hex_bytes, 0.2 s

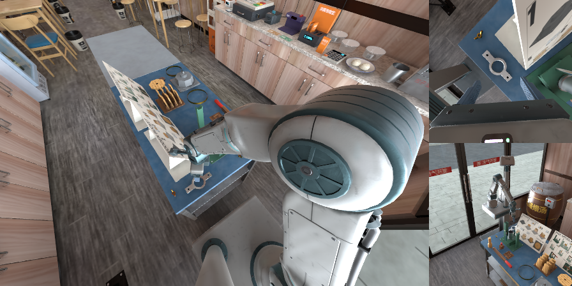R -74 607 233, -9 100 -1, 1 1 100, 88. Base. Head 56 59. Camera 1533, 0 85 52, 100 0 0

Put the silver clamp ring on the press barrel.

7DF7C7A2D80C81178D2D5800800800800800
